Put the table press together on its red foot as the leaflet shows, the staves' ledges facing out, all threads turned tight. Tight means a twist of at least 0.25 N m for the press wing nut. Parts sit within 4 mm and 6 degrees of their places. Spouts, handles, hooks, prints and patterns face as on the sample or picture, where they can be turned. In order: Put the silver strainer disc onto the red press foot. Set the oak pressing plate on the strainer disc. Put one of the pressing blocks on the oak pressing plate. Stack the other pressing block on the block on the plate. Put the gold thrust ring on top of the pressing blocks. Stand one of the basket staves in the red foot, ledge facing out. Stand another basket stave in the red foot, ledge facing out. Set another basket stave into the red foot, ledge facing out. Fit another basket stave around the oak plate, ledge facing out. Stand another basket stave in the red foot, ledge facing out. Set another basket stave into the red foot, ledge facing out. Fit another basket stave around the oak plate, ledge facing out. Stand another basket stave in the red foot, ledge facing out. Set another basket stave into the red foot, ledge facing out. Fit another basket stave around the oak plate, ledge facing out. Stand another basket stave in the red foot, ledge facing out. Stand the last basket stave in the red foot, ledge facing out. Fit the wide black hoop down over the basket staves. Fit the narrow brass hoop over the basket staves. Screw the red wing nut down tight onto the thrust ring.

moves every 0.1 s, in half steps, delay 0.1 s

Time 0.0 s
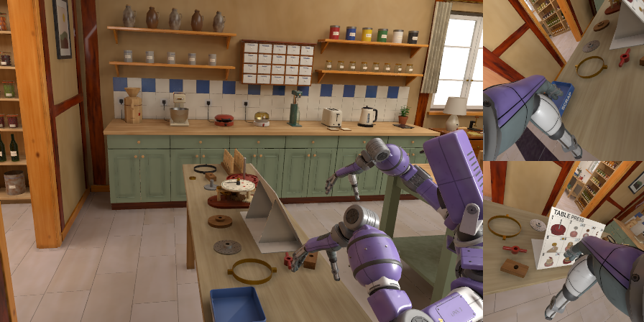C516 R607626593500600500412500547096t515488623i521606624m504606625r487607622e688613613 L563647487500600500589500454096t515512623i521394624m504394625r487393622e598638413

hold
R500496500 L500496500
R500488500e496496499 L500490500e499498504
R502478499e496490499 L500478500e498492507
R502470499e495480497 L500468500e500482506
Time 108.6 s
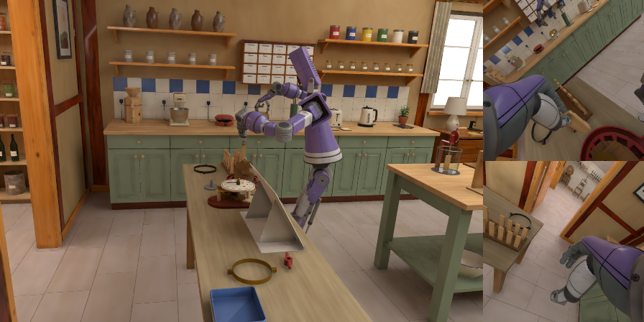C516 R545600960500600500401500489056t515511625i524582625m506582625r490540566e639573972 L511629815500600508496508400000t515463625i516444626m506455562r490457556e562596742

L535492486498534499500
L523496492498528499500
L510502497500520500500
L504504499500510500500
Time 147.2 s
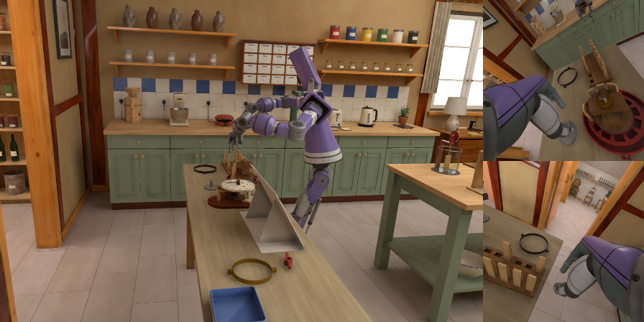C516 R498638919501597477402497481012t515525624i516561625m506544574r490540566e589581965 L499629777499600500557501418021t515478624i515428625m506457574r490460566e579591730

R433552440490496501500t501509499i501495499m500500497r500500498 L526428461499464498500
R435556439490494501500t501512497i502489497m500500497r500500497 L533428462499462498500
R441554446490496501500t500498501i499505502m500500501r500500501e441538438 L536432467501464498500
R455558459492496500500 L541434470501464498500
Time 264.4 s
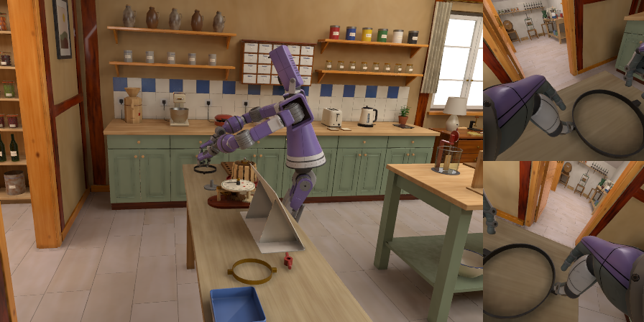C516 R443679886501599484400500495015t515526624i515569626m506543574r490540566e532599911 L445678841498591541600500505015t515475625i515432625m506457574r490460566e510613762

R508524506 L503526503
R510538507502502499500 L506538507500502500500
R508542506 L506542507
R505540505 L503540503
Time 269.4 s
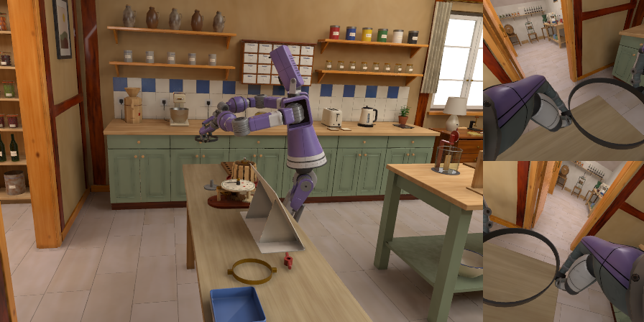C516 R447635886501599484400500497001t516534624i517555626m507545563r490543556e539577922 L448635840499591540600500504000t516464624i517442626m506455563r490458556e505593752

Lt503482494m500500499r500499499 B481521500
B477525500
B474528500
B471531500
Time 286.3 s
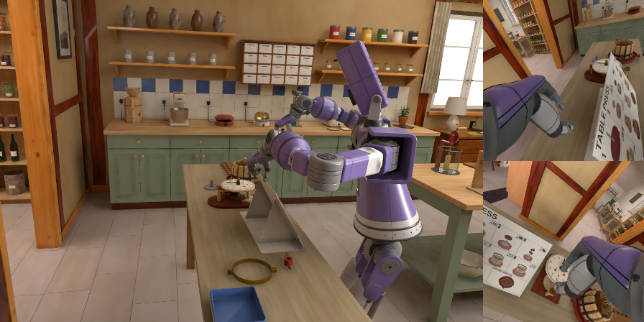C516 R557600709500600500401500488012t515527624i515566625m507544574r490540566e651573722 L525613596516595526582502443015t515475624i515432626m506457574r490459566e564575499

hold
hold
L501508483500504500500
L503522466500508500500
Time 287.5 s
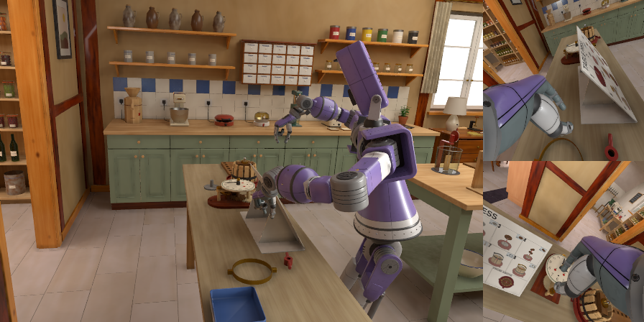C516 R557601709500600500401500488012t515527624i515566625m507544574r490540566e651573722 L534644572521596515555501416015t515475624i515432626m506457574r490459566e579584486

L535598448497534503500e517518493
L535596448497534505500e513522496
L535596455497532505500
L532590460497530505500
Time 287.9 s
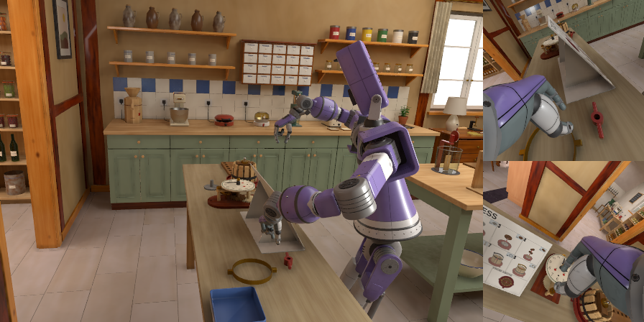C516 R557601709500600500401500488012t515527624i515566625m507544574r490540566e651572722 L541664561522597509534501406015t515475624i515432626m506457574r490459566e583588484

L523572473497524503500
L514552484499518502500
L505526495
hold
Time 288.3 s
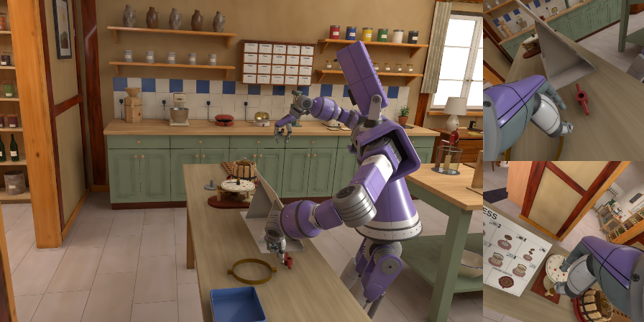C516 R557601709500600500401500488012t515527624i515566625m507544574r490540566e651572722 L546678555521598504518500402015t515475624i515432626m506457574r490459566e583594486

hold
L500500500
L498502501500502500500
L492512502
L485522504500504500500
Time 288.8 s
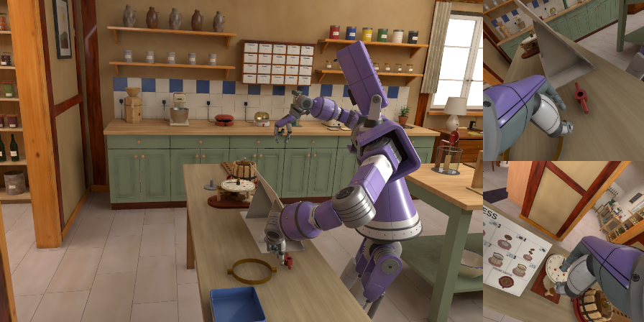C516 R557601709500600500401500488012t515527624i515566625m507544574r490540566e651572722 L545679555521598504517500402015t515475624i515432626m506457574r490459566e583595486

L478534504498506501500
L476542505
L485542504500502500500
L494534502
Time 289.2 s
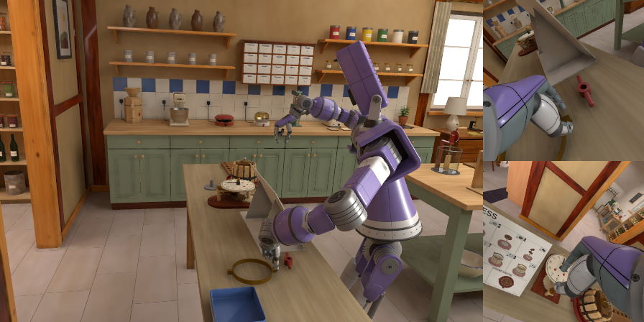C516 R557601709500600500401500488012t515527624i515566625m507544574r490540566e651572722 L541686556521598503515500401015t515475624i515432626m506457574r490459566e579599490

L499520498
hold
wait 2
Lt500496500i500506500
hold
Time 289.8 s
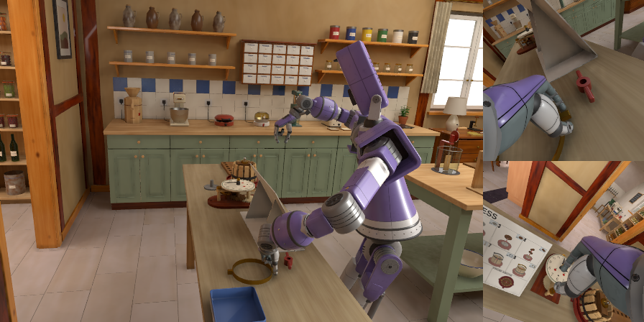C516 R557601709500600500401500488012t515527624i515566625m507544574r490540566e651572722 L541690556521598503514500401015t515475624i515432626m506457574r490459566e579602492

Lt500496500i500506500
Lt500496500i501506500
Li501506500
Lt500497500i501506500
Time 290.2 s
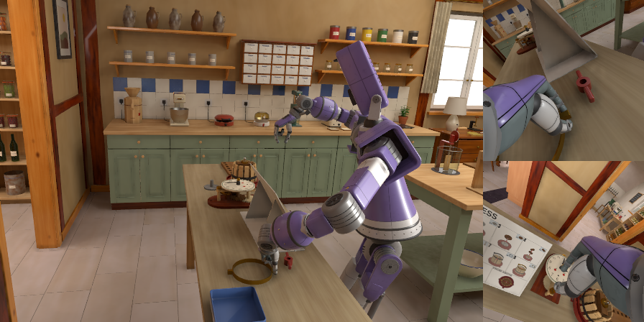C516 R557601709500600500401500488012t515527624i515566625m507544574r490540566e651572722 L541690556521598503514500401008t515470624i515438626m506457574r490459566e579602492

Lt500496500i500501499
Lt500496500
Lt499500500i500503499
Lt501493498i502512497m500500499r500500499
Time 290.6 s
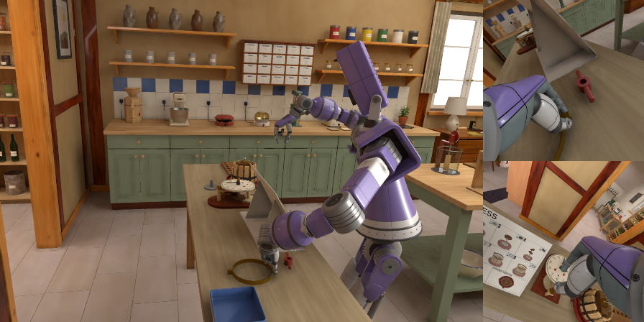C516 R557601709500600500401500488012t515527624i515566625m507544574r490540566e651572722 L541690556521598503514500401003t515467624i516442625m506457574r490459566e579602492

Lt501485494i503520493m500500497r500500497
Lt502478491i504523490
L499498502m500500497r500500497
L498492507500498500500m500500497r500500497
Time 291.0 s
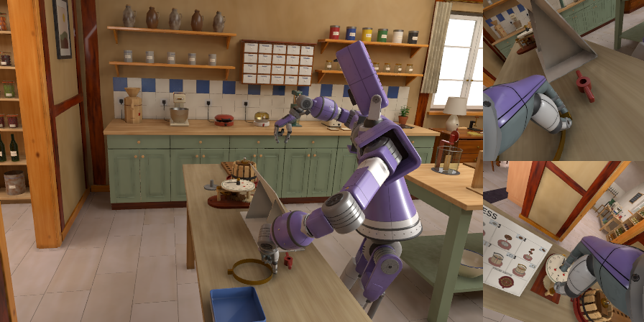C516 R557601709500600500401500488012t515527624i515566625m507544574r490540566e651573722 L541690556521598503514500401001t515467624i516445625m506457572r490459564e579602492

L497490513500492500500m500500497e494488500
L496494522500484500500t502479492m500500497r500500497
L494498529500480500500
L492500531500480500500m500500497r500499497
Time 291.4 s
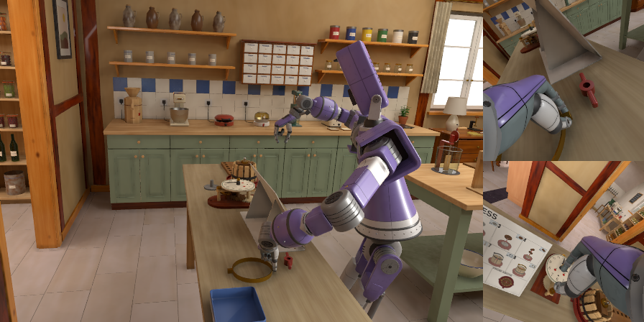C516 R557600709500600500401500488012t515527624i515566625m507544574r490540566e651572722 L540688559520598504520500402000t515466624i518445625m506457569r490459561e578601492

L490498532500478500500
L488498532500478500500
L488500530500478500500m500500497r500499498
L485500529501478502500
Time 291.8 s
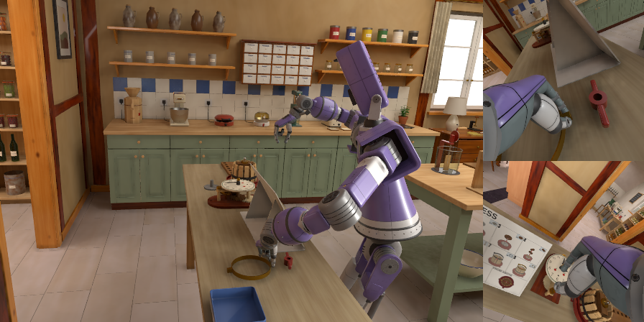C516 R557601709500600500401500488012t515527624i515566625m507544574r490540566e651572722 L538688566520598507536500407000t515466624i518445625m506457566r490458558e576601494

L485500529501478502500
L485500529500476500500t503479492m500499499r499499499
L483498528500476500500
L482498526500478500500
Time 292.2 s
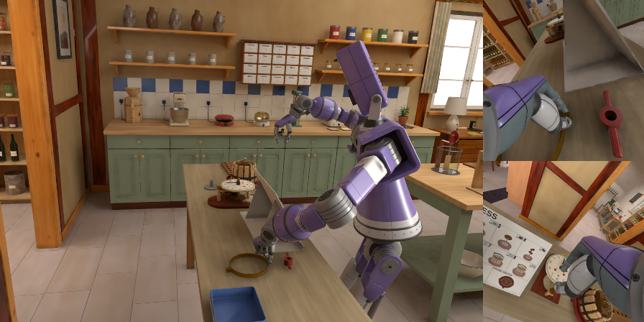C516 R557601709500600500401500488012t515527624i515566625m507544574r490540566e651572722 L535688572518598510551500414000t515466624i518445625m506456563r490457556e573601496

L485502521500482500500
L491508513500490500500
L496510507500494500500
hold
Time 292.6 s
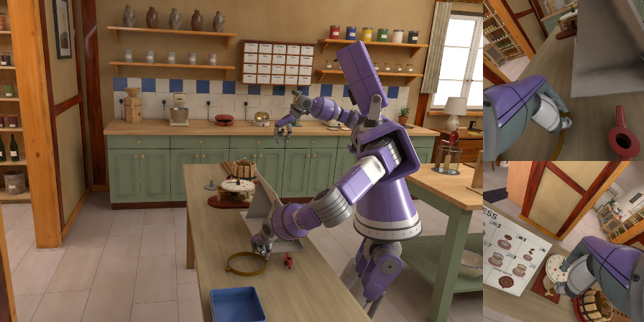C516 R557601709500600500401500488012t515527624i515566625m507544574r490540566e651572722 L532689577517598513561500420001t515466624i518445625m506456563r489457556e571602498

hold
hold
hold
Rt500498500i500502500 L499502498t503483494i502516493
Lt501494498i500506498
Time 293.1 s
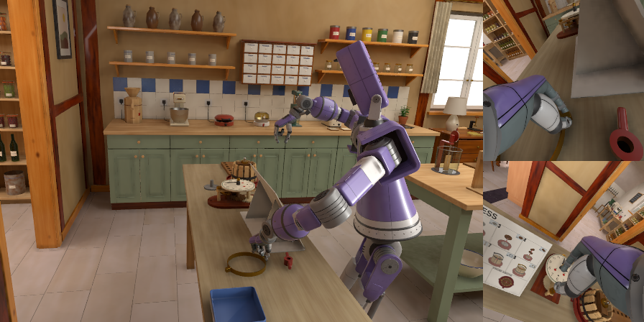C516 R557601709500600500401500488012t515527624i515566625m507544574r490540566e651572722 L532690577516598513562500421001t515466624i518445625m506456563r489457556e571602499

Lt500501500i499500500
Lt499501500i499499500
Lt500502500i500498500
Lt500502500i500498500
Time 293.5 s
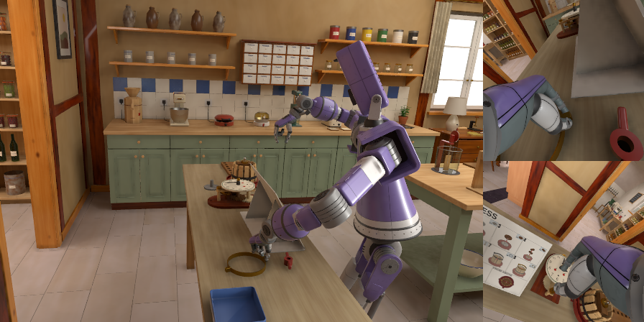C516 R557601709500600500401500488015t515525624i515568625m507544574r490540566e651572722 L532690577516598513562500421004t516468624i518443626m506456563r489457556e571602499

Lt500505500i499492500m500500502r500501502
Lt500508500i498489500m500501506r500501505
Lt500505500i498491500m500502507
Lm500501507r501501505
